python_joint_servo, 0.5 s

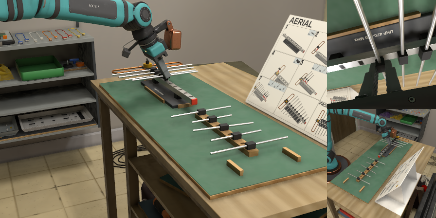R joints -22 6 98 -13 53 30, 769 239 83, 44 -2 -90, 4 100 0, 14. Base. Camera 145 -1099 502, 39 85 -35, 91 -42 -3
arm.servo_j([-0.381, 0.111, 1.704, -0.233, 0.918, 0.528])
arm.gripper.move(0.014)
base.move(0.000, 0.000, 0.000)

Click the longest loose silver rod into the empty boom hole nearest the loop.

arm.servo_j([-0.379, 0.120, 1.740, -0.239, 0.875, 0.539])
arm.gripper.move(0.000)
